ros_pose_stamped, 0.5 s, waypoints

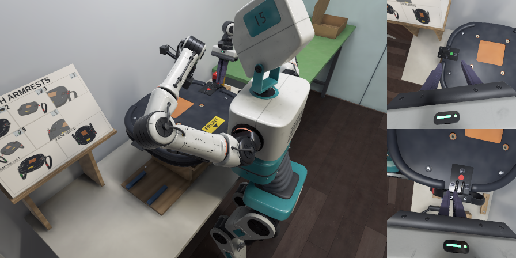R 386 -265 327, 2 27 -96, 100 -7 0, 10. L 368 196 473, 43 12 -89, 26 -97 0, 61. Base. Camera -170 805 1057, 42 -62 -66, -84 -54 -3
right_pose: {position: {x: 0.3857, y: -0.2652, z: 0.3272}, orientation: {x: -0.724, y: -0.676, z: -0.103, w: 0.093}}
right_gripper: {position: 0.0096}
left_pose: {position: {x: 0.3678, y: 0.1963, z: 0.4733}, orientation: {x: -0.965, y: -0.126, z: -0.229, w: 0.031}}
left_gripper: {position: 0.0610}
base: {forward: 0.0000, left: 0.0000, turn_left: 0.000}

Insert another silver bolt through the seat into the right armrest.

right_pose: {position: {x: 0.3856, y: -0.2645, z: 0.3175}, orientation: {x: -0.724, y: -0.676, z: -0.103, w: 0.093}}
right_gripper: {position: 0.0000}
left_pose: {position: {x: 0.3677, y: 0.1965, z: 0.4733}, orientation: {x: -0.965, y: -0.126, z: -0.229, w: 0.031}}
base: {forward: -0.0001, left: 0.0000, turn_left: 0.000}
